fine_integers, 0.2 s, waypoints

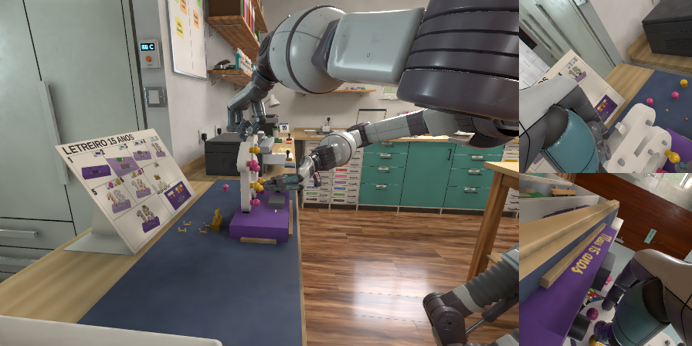R 748 -61 97, 97 18 -18, -18 98 -1, 7, tips 23 41 151, 23 82 155, 9 54 93. L 819 -23 249, 1 0 -100, -91 42 -1, 0, tips 30 -55 100, 25 -63 155, 8 -55 93. Base. Camera 683 716 354, 12 -96 -27, -99 -13 0
74770,-6137,9687,-1621,17452,1278,681,2277,4104,15142,2301,8212,15504,864,5439,9290,81945,-2343,24912,-16870,26405,-101,0,2970,-5480,9989,2526,-6288,15461,812,-5475,9320,0,0,0

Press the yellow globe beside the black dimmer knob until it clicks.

75041,-6309,9665,-1625,17445,1254,1708,2078,2995,15446,2247,8211,15494,861,5456,9309,81933,-2407,24871,-16864,26425,-86,0,2966,-5493,9996,2601,-5923,15385,811,-5472,9309,2,1,-1
